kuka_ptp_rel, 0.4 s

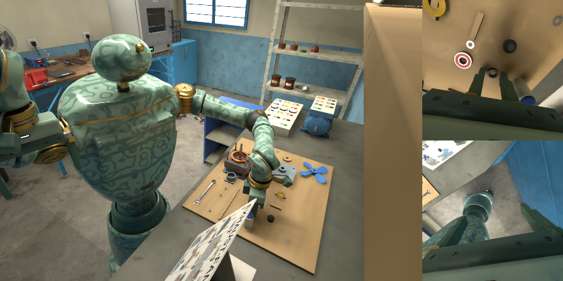R joints 154 64 -93 122 -105 147 -172, 318 -278 316, 0 0 -100, 0 -100 0, 110. L joints 88 37 -75 96 -142 120 46, 538 186 29, 0 0 -100, 51 -86 0, 31. Torso joints 239. Base. Camera 777 -272 633, -59 59 -56, 69 72 3

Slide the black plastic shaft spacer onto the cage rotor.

L: PTP_REL {A1 -0.10, A2 -0.04, A3 -0.05, A4 -0.05, A5 -0.01, A6 -0.10, A7 0.05}
L: GRIP(14.6)
